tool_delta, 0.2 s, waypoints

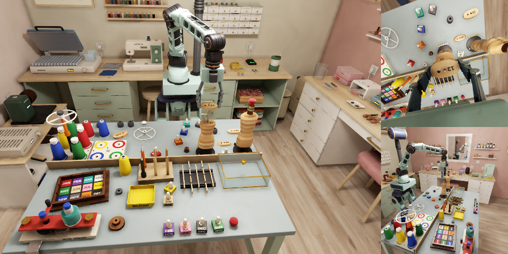R 101 525 957, 0 100 1, 100 0 8, 81. Base. Camera 1683, 2 57 82, 100 -3 0

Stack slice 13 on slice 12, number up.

R500500508500500500492
